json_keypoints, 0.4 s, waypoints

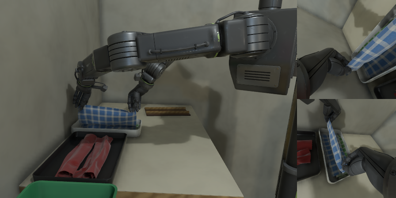R 503 123 110, -7 23 -97, 95 -28 -14, 0, tips 15 40 102, 19 47 105, 3 43 103, -11 42 102, -23 44 92. L 691 241 114, 26 22 -94, -65 76 0, 0, tips 13 -35 105, 20 -42 106, 2 -42 106, -10 -38 103, -23 -40 92. Base. Camera -33 826 373, 53 -81 -24, -83 -55 2
{"right": {"points": [511.8, 94.7, 226.3, 493.6, 125.6, 111.4, 512.6, 120.1, 108.6], "thumb": [15.1, 39.6, 101.7], "index": [18.7, 47.1, 105.1], "middle": [3.2, 43.3, 103.0], "ring": [-10.9, 41.9, 102.0], "little": [-22.7, 43.8, 92.1]}, "left": {"points": [659.5, 214.2, 226.7, 684.2, 248.4, 113.9, 697.2, 233.1, 113.9], "thumb": [12.7, -35.4, 104.7], "index": [20.3, -42.4, 105.7], "middle": [2.3, -41.6, 106.5], "ring": [-10.4, -38.3, 102.6], "little": [-23.1, -40.1, 92.0]}, "base": [0.0, 0.0, 0.000]}

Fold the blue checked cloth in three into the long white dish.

{"right": {"points": [507.7, 99.8, 219.3, 489.5, 130.9, 104.4, 508.5, 125.3, 101.6], "thumb": [15.3, 50.5, 95.6], "index": [16.8, 37.2, 100.7], "middle": [3.2, 42.8, 103.0], "little": [-22.6, 43.8, 92.2]}, "left": {"points": [655.9, 220.0, 220.6, 680.7, 254.1, 107.8, 693.6, 238.8, 107.8], "thumb": [15.4, -57.6, 94.7], "index": [16.4, -29.1, 99.7], "middle": [4.2, -33.4, 102.2], "ring": [-10.4, -38.7, 102.6]}, "base": [0.0, -0.2, 0.000]}
